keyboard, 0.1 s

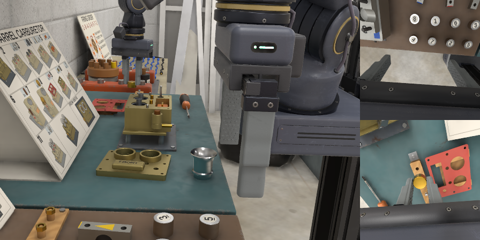R -130 242 1155, 0 100 0, -98 0 22, 25. L 62 139 351, 0 100 0, -3 0 100, 110. Base. Camera 1128, 1 30 96, 100 -5 0

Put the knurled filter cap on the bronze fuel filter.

R> d7 r5 s22 q4 x7
